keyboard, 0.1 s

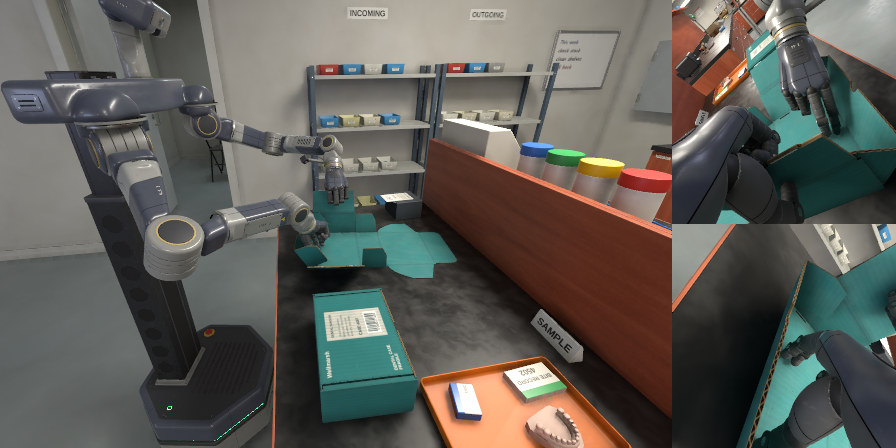R -67 500 826, 27 96 1, 6 -3 100, 92, tips 15 -7 124, 24 100 125, 6 99 125, -10 40 66, -22 40 59. L -19 412 965, 2 98 -17, -10 17 98, 6, tips 17 -22 107, 21 -42 63, 6 -44 74, -10 -40 66, -21 -39 60. Base. Camera 1337, -1 44 90, 100 2 0

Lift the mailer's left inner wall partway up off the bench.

R> x15 L> f1 s11 i1 x2
